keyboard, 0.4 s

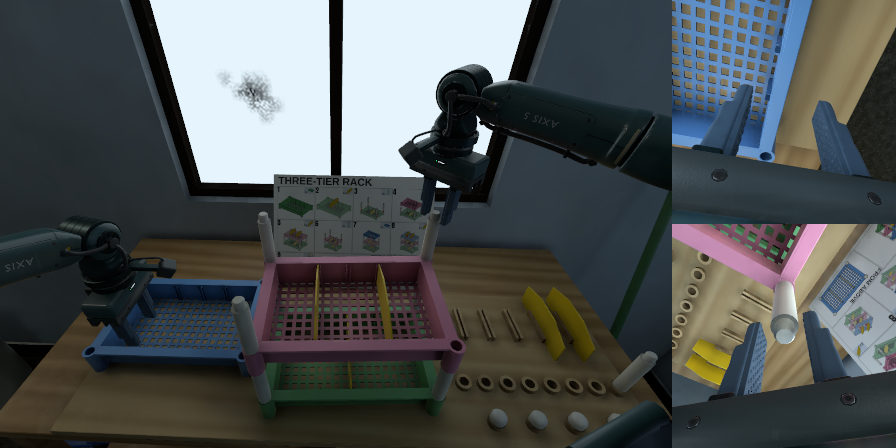R 179 329 476, 0 100 0, -68 0 74, 32. L -360 507 366, 0 100 0, -3 0 -100, 50. Base. Head -22 37. Camera 666, 0 60 80, 100 0 0

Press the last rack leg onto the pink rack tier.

R> d32 r25 s14 z8
